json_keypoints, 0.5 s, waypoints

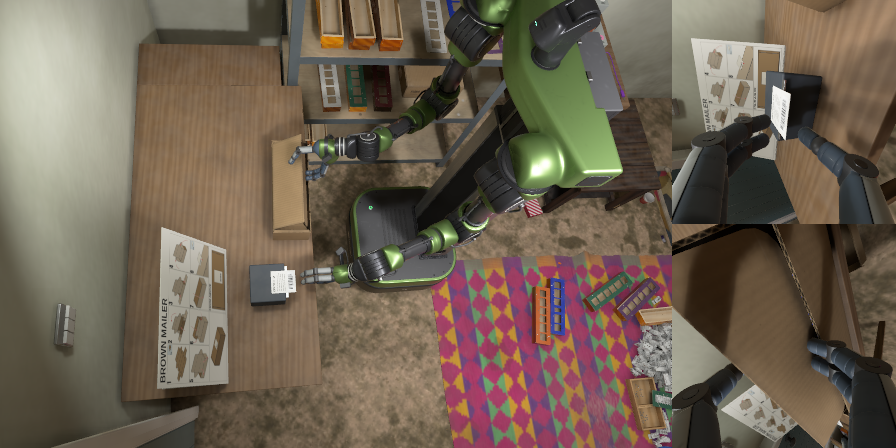R 532 -41 925, 67 19 -71, -72 40 -57, 59, tips 0 -41 145, 12 33 145, -12 37 146. L 534 325 895, 93 0 -37, -37 0 -93, 30, tips 0 24 146, 12 -23 147, -12 -23 146. Base. Camera 670 624 2367, -15 -30 -94, -99 9 13
{"right": {"points": [451.0, -63.1, 1010.6, 560.3, -56.4, 947.6, 503.5, -25.1, 902.1], "thumb": [0.0, -41.1, 145.3], "index": [11.5, 33.1, 145.5], "middle": [-11.5, 37.4, 146.3]}, "left": {"points": [422.9, 324.8, 940.0, 525.0, 324.9, 872.1, 543.7, 324.9, 918.7], "thumb": [0.0, 24.3, 145.9], "index": [11.5, -22.8, 146.8], "middle": [-11.5, -23.1, 146.5]}, "base": [0.0, 0.0, 0.000]}

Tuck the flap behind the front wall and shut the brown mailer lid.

{"right": {"points": [487.9, -64.8, 1034.0, 549.2, -57.1, 923.3, 474.5, -24.8, 914.4], "thumb": [0.0, -42.1, 145.3], "index": [11.5, 36.2, 146.0], "middle": [-11.5, 39.3, 146.3]}, "left": {"points": [457.0, 323.7, 926.0, 562.9, 323.9, 867.8, 573.8, 323.8, 895.0], "thumb": [0.0, 12.3, 145.9], "index": [11.5, -13.0, 146.8], "middle": [-11.5, -13.3, 146.5]}, "base": [0.5, 0.0, -0.001]}
